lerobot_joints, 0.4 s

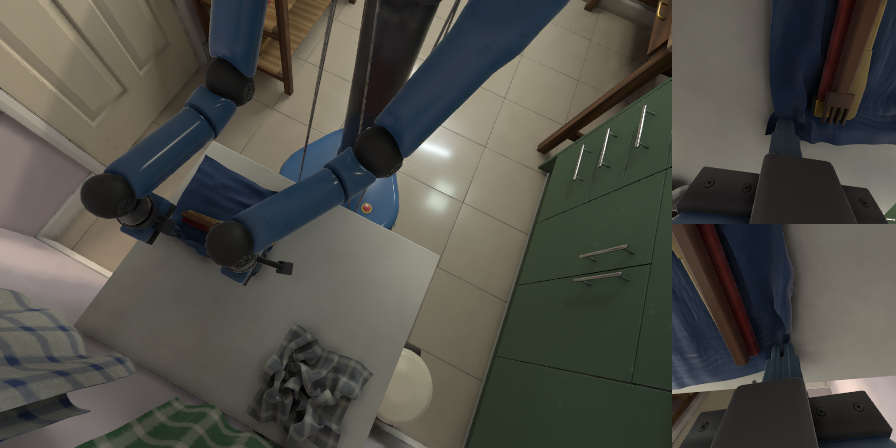R joints 4 25 78 0 -105 -96, 573 -248 794, -4 0 -100, 100 4 -4, 4. L joints -27 31 68 0 -99 -63, 560 -31 797, 0 0 -100, -100 0 0, 0. Torso joints 634. Base. Camera 605 140 1521, -30 -6 -95, -45 89 8
{"right_j1.pos": 3.8, "right_j2.pos": 24.6, "right_j3.pos": 78.2, "right_j4.pos": 0.0, "right_j5.pos": -104.9, "right_j6.pos": -95.8, "right_grip.pos": 4, "left_j1.pos": -27.2, "left_j2.pos": 31.3, "left_j3.pos": 67.7, "left_j4.pos": 0.0, "left_j5.pos": -98.9, "left_j6.pos": -62.8, "left_grip.pos": 0, "t1.pos": 634.4, "forward.pos": 0.0, "left.pos": 0.0, "turn_left.pos": 0.0}

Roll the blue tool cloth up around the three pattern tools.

{"right_j1.pos": 3.8, "right_j2.pos": 24.7, "right_j3.pos": 78.0, "right_j4.pos": 0.0, "right_j5.pos": -104.9, "right_j6.pos": -95.8, "right_grip.pos": 0, "left_j1.pos": -27.0, "left_j2.pos": 31.9, "left_j3.pos": 67.8, "left_j4.pos": 0.2, "left_j5.pos": -100.1, "left_j6.pos": -63.4, "left_grip.pos": 4, "t1.pos": 634.6, "forward.pos": -0.1, "left.pos": 0.0, "turn_left.pos": 0.0}
